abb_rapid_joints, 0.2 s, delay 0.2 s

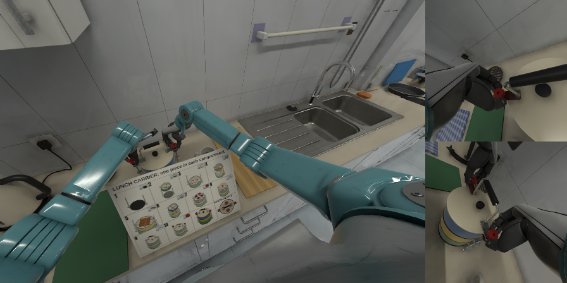R joints 54 9 -37 60 44 -65 -16, 611 -86 189, 0 0 -100, 75 66 0, 23, tips 15 27 125, 24 65 126, 6 65 126. L joints 57 1 -52 61 5 -91 76, 600 93 188, 0 0 -100, -81 -58 0, 23, tips 15 -27 124, 24 -65 125, 7 -65 125. Torso joints 437. Base. Head -26 45. Camera 105 -36 683, 64 -31 -70, -44 -90 0
T_ROB_R: MoveAbsJ [54.2,9.4,-36.5,60.2,43.9,-65.5,-16.5], vmax, fine, tool0;
T_ROB_R: g_MoveTo 23.0;
T_ROB_R: Set_thumb [15.2,27.0,124.9];
T_ROB_R: Set_index [24.1,64.9,125.8];
T_ROB_R: Set_middle [6.0,65.1,125.7];
T_ROB_L: MoveAbsJ [57.0,1.1,-52.0,61.5,4.8,-90.8,76.1], vmax, fine, tool0;
T_ROB_L: g_MoveTo 23.1;
T_ROB_L: Set_thumb [15.2,-27.0,124.5];
T_ROB_L: Set_index [24.0,-65.2,125.5];
T_ROB_L: Set_middle [6.5,-64.9,125.3];
Set_torso [436.6];
Set_base [0.0,0.0,0.0];
Set_head [-25.8,44.8];

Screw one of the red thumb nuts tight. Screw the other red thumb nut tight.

T_ROB_R: MoveAbsJ [49.6,6.9,-37.3,69.1,19.6,-69.7,19.5], vmax, fine, tool0;
T_ROB_R: g_MoveTo 5.8;
T_ROB_R: Set_thumb [16.1,42.9,119.5];
T_ROB_R: Set_index [22.7,59.0,123.4];
T_ROB_R: Set_middle [6.0,60.6,123.1];
T_ROB_L: MoveAbsJ [55.0,12.8,-54.0,73.5,19.7,-74.7,48.2], vmax, fine, tool0;
T_ROB_L: g_MoveTo 4.8;
T_ROB_L: Set_thumb [16.6,-42.9,120.1];
T_ROB_L: Set_index [23.0,-55.7,123.3];
T_ROB_L: Set_middle [5.5,-57.5,122.9];
Set_base [0.0,-0.3,0.0];
Set_head [-25.7,44.8];
